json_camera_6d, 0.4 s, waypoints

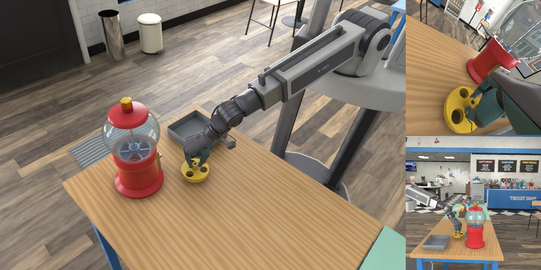R -27 103 1028, -4 73 68, -98 12 -18, 0, tips 15 32 122, 16 63 122, 7 32 75, -8 29 68, -16 31 58. Base. Camera 835, 3 -73 -68
{"arm": {"position": [-0.027, 0.103, 1.028], "rotation": [0.207, 0.673, -0.710, -0.978, 0.115, -0.176], "gripper": 0.000, "thumb": [0.015, 0.032, 0.122], "index": [0.016, 0.063, 0.122], "middle": [0.007, 0.032, 0.075], "ring": [-0.008, 0.029, 0.068], "little": [-0.016, 0.031, 0.058]}, "base": [0.000, 0.000, 0.000]}

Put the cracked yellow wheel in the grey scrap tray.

{"arm": {"position": [-0.026, 0.038, 1.007], "rotation": [0.429, 0.628, -0.649, -0.903, 0.273, -0.333], "gripper": 0.000, "thumb": [0.016, 0.044, 0.118], "index": [0.018, 0.052, 0.119], "middle": [0.007, 0.032, 0.071], "ring": [-0.008, 0.028, 0.064], "little": [-0.016, 0.031, 0.057]}, "base": [0.000, 0.000, 0.000]}
